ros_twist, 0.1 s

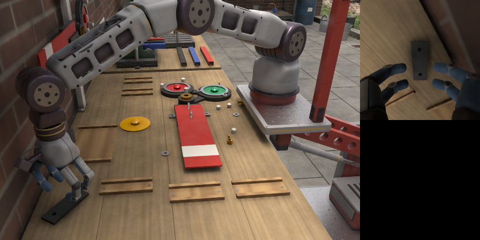R 918 423 43, -1 -1 -100, 84 -54 -1, 48, tips 18 -32 131, 18 32 131, -18 32 131, -18 -32 131. Base. Camera 704 1013 522, -8 -88 -47, -100 9 -1

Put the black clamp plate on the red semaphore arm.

twist: {linear: {x: 0.008, y: 0.011, z: -0.047}, angular: {x: 0.00, y: 0.00, z: 0.00}}
gripper: {position: 0.049}
thumb: {thumb_x: 0.000, thumb_y: 0.000, thumb_z: 0.000}
index: {index_x: 0.000, index_y: 0.000, index_z: 0.000}
middle: {middle_x: 0.000, middle_y: 0.000, middle_z: 0.000}
ring: {ring_x: 0.000, ring_y: 0.000, ring_z: 0.000}
cmd_vel: {linear: {x: 0.000, y: 0.000}, angular: {z: 0.00}}
